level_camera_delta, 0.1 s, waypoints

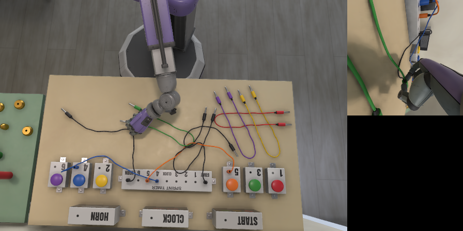R -183 1089 223, -71 66 25, -33 0 -94, 0, tips 18 35 105, 19 58 103, 7 32 74, -8 29 67, -17 31 57. Base. Camera 1120, 0 97 23, 100 0 0

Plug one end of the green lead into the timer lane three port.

R501495499500500500500t502514491i503487492m500500498r500500497l500500501
